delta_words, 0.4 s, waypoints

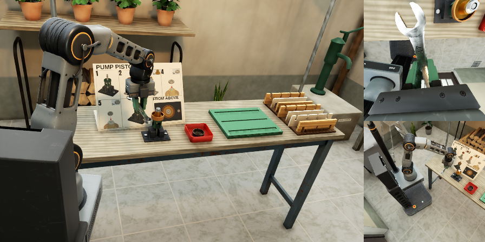R -93 552 983, 1 100 0, 90 -1 44, 18. Base. Camera 778, 7 52 85, 99 -12 0

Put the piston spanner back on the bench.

R left 98 down 2 near 5 ccw 47 tipleft 1 close 17 B500500500
